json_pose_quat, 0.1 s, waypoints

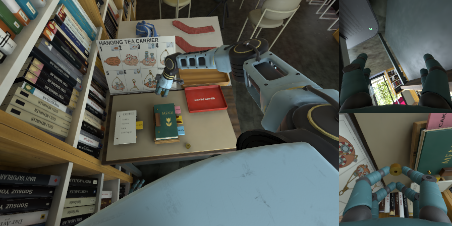R 578 -212 889, 15 31 -94, -89 45 0, 19, tips 19 -17 131, 19 19 131, -19 6 127, -19 -6 127. L 184 86 649, 24 -71 -66, 88 -12 46, 112, tips 19 66 131, 19 -66 131, -19 -66 131, -19 66 131. Base. Head -27 60. Camera 112 -31 1529, 44 -23 -87, -46 -89 0
{"right": {"position": [0.578, -0.212, 0.889], "rotation": [0.147, -0.514, 0.840, 0.092], "gripper": 0.019, "thumb": [0.019, -0.017, 0.131], "index": [0.019, 0.019, 0.131], "middle": [-0.019, 0.006, 0.127], "ring": [-0.019, -0.006, 0.127]}, "left": {"position": [0.184, 0.086, 0.649], "rotation": [0.395, 0.739, 0.533, -0.119], "gripper": 0.112, "thumb": [0.019, 0.066, 0.131], "index": [0.019, -0.066, 0.131], "middle": [-0.019, -0.066, 0.131], "ring": [-0.019, 0.066, 0.131]}, "base": [0.000, 0.000, 0.000], "head": [-0.475, 1.051]}

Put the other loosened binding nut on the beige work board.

{"right": {"position": [0.586, -0.217, 0.825], "rotation": [0.149, -0.509, 0.843, 0.087], "gripper": 0.006, "thumb": [0.019, -0.006, 0.126], "index": [0.019, -0.001, 0.123], "middle": [-0.019, -0.001, 0.123], "ring": [-0.019, 0.002, 0.123]}, "left": {"position": [0.184, 0.087, 0.649], "rotation": [0.397, 0.740, 0.531, -0.117]}, "base": [0.001, 0.000, -0.001], "head": [-0.474, 1.049]}
